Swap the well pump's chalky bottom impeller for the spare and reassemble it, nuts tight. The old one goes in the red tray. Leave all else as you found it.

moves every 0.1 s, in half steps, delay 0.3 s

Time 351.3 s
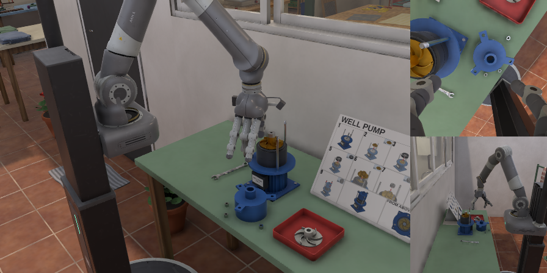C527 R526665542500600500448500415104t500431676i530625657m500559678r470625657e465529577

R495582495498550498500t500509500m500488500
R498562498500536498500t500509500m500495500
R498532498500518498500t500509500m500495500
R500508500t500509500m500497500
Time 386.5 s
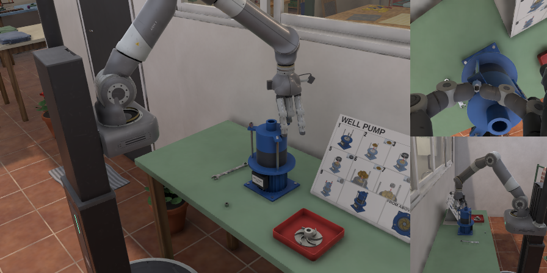C527 R560662586500600500511500401009t500480658i530600675m500513660r470595676e478538583

Ri500520487m500506500r500520489
Ri500517488m500502500r500519487
Ri500508494r500512490
Ri500506495r500509493
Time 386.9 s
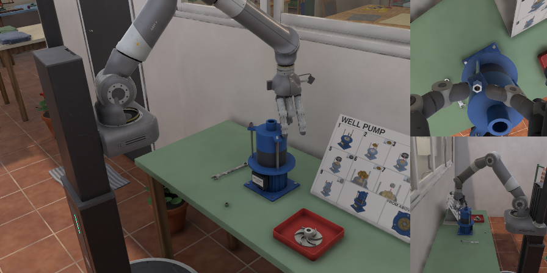C527 R560662586500600500511500401022t500476658i530616665m500522660r470613666e478538583

Ri500504496
R500482498r500503498
R498452498i500502498
R478438487500498500500
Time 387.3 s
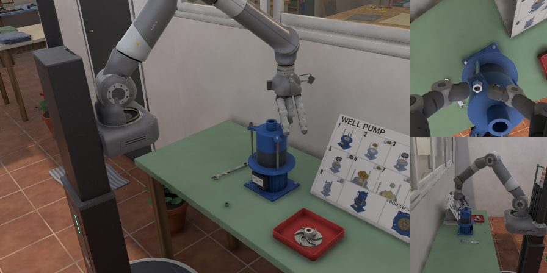C527 R560662586500600500511500401023t500476658i530623659m500522660r470624658e478538583

R449446467i500503497
R426470450500496500500i500505496
R417494441500494502500
R415512441
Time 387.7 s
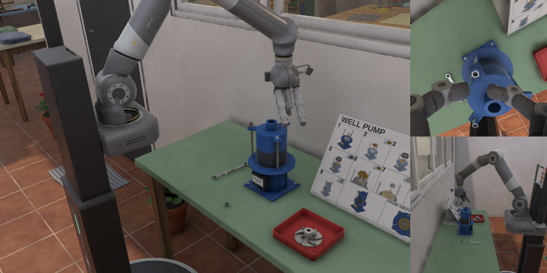C527 R555651583501600500512500401023t500476658i530621660m500522660r470625657e469531580

R417520443498496502500i500503497
R417526443498494500500
R419534443
R424544446500496502500i500503497
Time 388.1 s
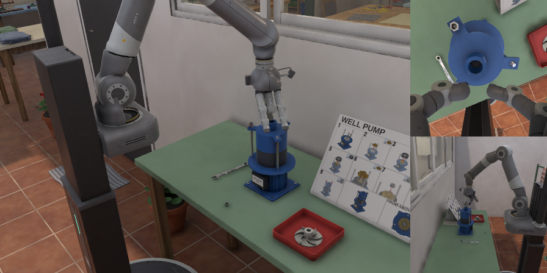C527 R534653568501600500516500401023t500476658i530623658m500522660r470624657e457524574

R428554452500496502500
R435566455498496500500
R442576460498496500500
R451584467500496502500
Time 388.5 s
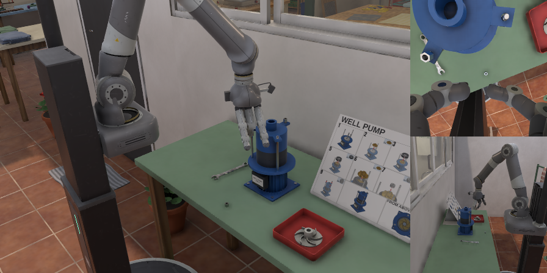C527 R518664557501600500519500402023t500476658i530622659m500522660r470624657e451521569

R462590473500496500500
R469596478500496500500
R475598483500496500500
R482600488500496498500
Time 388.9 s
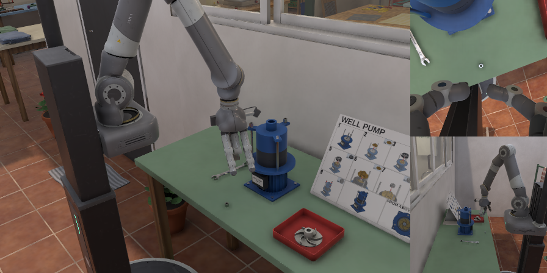C527 R508680551500600500523500403023t500476658i530622659m500522660r470624657e462526567

R489600492500496498500
R493592495500496498500
R498578498500496498500
R500550500
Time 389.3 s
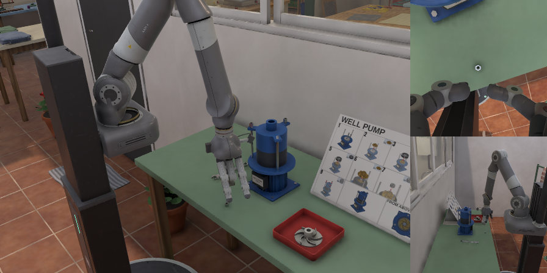C527 R504702548499600500526500403023t500476658i530622659m500522660r470624657e481538558

R500520500
R500504500
hold
hold
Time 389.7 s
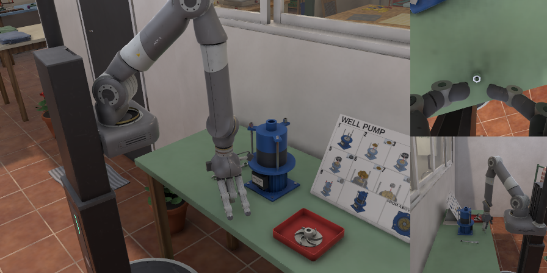C527 R504714547500600500527500404023t500476658i530622659m500522660r470624657e490547552

R500520500
R496538501
R498538500
R500526500
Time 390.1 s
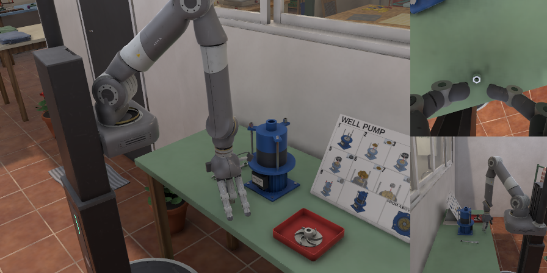C527 R503717547500600500527500404023t500476658i530622659m500522660r470624657e491549551

R498512502
hold
R500500500
hold
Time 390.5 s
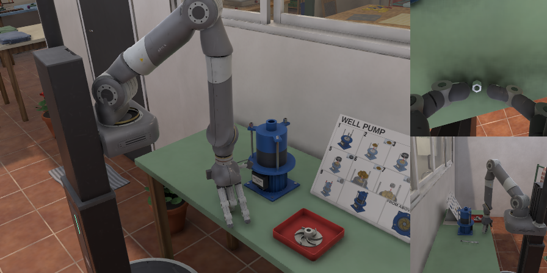C527 R503722548500600500527500404023t500476658i530622659m500522660r470624657e495554548

Rt500504500i500503498m500496500
Rt500505500m500495500
Rm500495500
Rt500504500m500495500
Rt500503500m500495500
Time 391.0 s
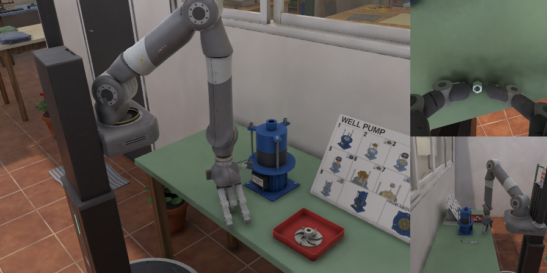C527 R503722548500600500527500404016t500479658i530624658m500518660r470624657e495554548

Rt500503500m500495500
Rt500504500m500495500
Rt500504500m500495500
Rt500500499i500499501m500498498
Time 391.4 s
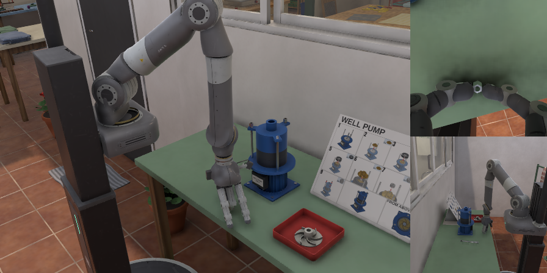C527 R503722548500600500527500404008t500482658i530624657m500514660r470624657e495554548

Rt500501498i500494505m500495497r500497503
Ri500493506r500493506
Rt500503498i500492506m500495498r500492507
Rt500504499i500492506r500492506
Ri500492506m500495498r500493505
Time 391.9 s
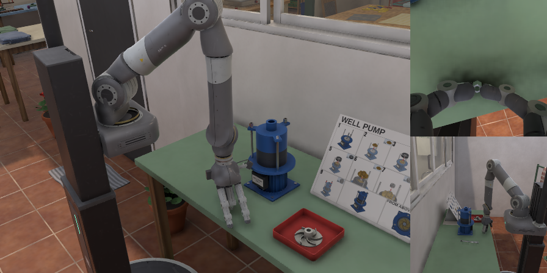C527 R503722548500600500527500404006t500482657i530620660m500512660r470622660e495554548

Ri500492505r500493505
R502496500i500492505r500492505
R504470497i500492505r500492505
R508438497i500492505m500494497r500492505
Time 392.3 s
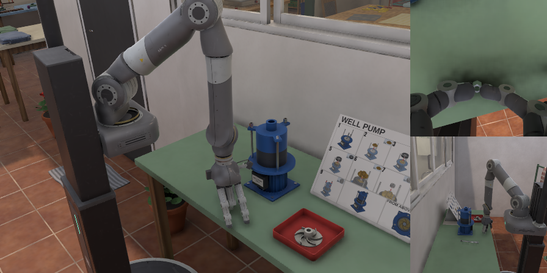C527 R503722548500600500527500404006t500483658i530611667m500512660r470613667e495554548

R519416491i500492505r500492504
R532410485500496500500i500492504e439436541
R549414479500478502500e444446530
R557420476498458502500i500496502r500495502e452460515
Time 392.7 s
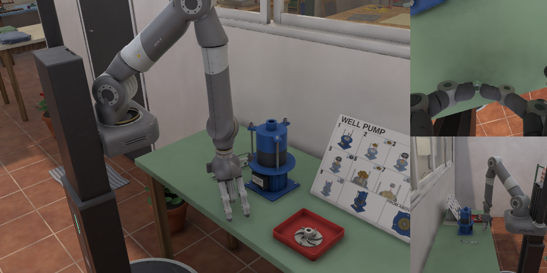C527 R505710546501600500527500404005t500483658i530602673m500512660r470603672e487544553

R563422475498436502500e459470498
R566424479500418502500e464476485
R567424486500410500500
R566424499500410500500
